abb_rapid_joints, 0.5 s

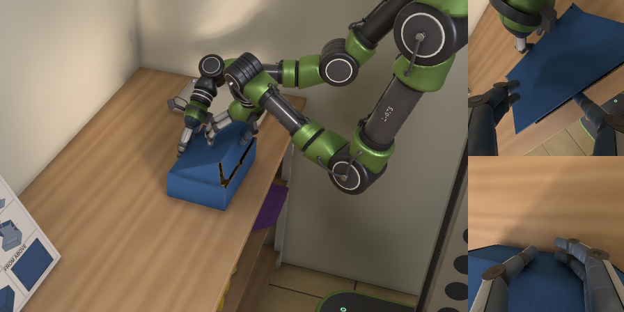R joints -9 28 57 54 -74 76, 670 -17 56, 25 23 -94, 14 -97 -21, 25, tips 0 -21 146, 12 21 146, -12 21 147. L joints -22 10 105 25 -110 66, 529 27 151, 44 4 -90, -68 -64 -36, 83, tips 0 52 145, 12 -48 147, -12 -48 147. Torso joints 690. Base. Camera 118 1340 1094, 23 -78 -59, -95 -31 4
T_ROB_R: MoveAbsJ [-8.7,28.2,56.8,53.9,-74.2,75.8], vmax, fine, tool0;
T_ROB_R: g_MoveTo 25.2;
T_ROB_R: Set_thumb [0.0,-21.3,145.6];
T_ROB_R: Set_index [11.5,20.8,146.1];
T_ROB_R: Set_middle [-11.5,21.3,146.6];
T_ROB_L: MoveAbsJ [-21.6,9.8,105.0,24.7,-110.2,66.1], vmax, fine, tool0;
T_ROB_L: g_MoveTo 83.1;
T_ROB_L: Set_thumb [0.0,52.1,145.1];
T_ROB_L: Set_index [11.5,-48.1,146.9];
T_ROB_L: Set_middle [-11.5,-48.3,146.9];
Set_torso [690.0];
Set_base [0.0,0.0,0.0];

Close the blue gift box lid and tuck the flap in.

T_ROB_R: MoveAbsJ [-8.8,28.0,57.1,53.9,-74.0,76.0], vmax, fine, tool0;
T_ROB_R: g_MoveTo 25.1;
T_ROB_R: Set_thumb [0.0,-22.3,144.6];
T_ROB_R: Set_index [11.5,21.5,146.2];
T_ROB_R: Set_middle [-11.5,19.3,146.5];
T_ROB_L: MoveAbsJ [-23.3,10.4,103.1,21.6,-108.5,67.4], vmax, fine, tool0;
T_ROB_L: g_MoveTo 67.2;
T_ROB_L: Set_thumb [0.0,45.8,146.3];
T_ROB_L: Set_index [11.5,-48.3,146.9];
T_ROB_L: Set_middle [-11.5,-47.9,146.9];
Set_base [0.2,-0.1,0.0];
